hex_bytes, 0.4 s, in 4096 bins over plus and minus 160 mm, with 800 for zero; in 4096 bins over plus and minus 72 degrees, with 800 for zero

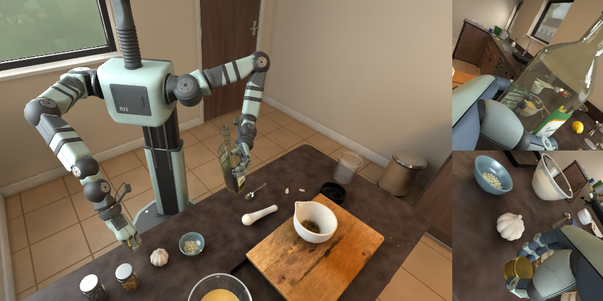R -278 733 442, 1 100 -1, 74 -1 -67, 26, tips 12 19 104, 20 57 105, 5 58 105, -8 36 47. L 24 563 624, -77 16 -62, -62 5 78, 55, tips 13 -5 105, 18 -73 105, 3 -71 105, -11 -73 102. Camera 794, 2 62 78, 100 -3 0

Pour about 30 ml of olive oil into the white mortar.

80A8069BC800800800DC38008008008008008008008008008008008007766074CC9BE7B37DF8038128008017F580180E8067F480E800800800
